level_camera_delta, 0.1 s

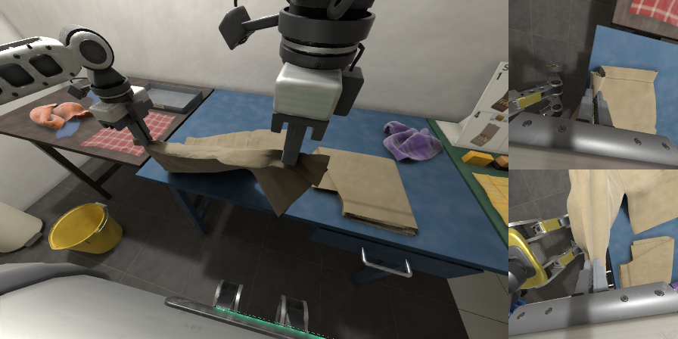R 53 172 176, -1 100 1, 29 0 96, 4. L -293 300 357, 1 100 -1, 30 0 95, 5. Base. Head 12 50. Camera 1255, 0 77 64, 100 0 0

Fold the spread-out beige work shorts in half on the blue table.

R503496497499500499496 L497502502501500502495
